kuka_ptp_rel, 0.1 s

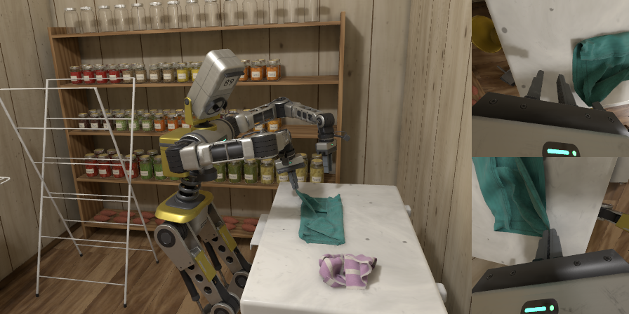R joints 100 -5 -99 93 -94 80 -14, 376 113 921, 23 3 -97, -89 -39 -23, 2. L joints 108 54 -108 96 -79 78 28, 486 258 953, 10 -10 -99, -21 -97 8, 27. Torso joints 368. Base. Camera 724 -1401 1535, -35 89 -30, 93 36 -4

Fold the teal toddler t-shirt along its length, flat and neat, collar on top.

R: PTP_REL {A1 0.20, A2 0.25, A3 -0.40, A4 1.16, A5 -1.24, A6 -0.52, A7 1.23}
L: PTP_REL {A1 -0.60, A2 -2.22, A3 -0.12, A4 -0.22, A5 0.35, A6 0.21, A7 4.00}
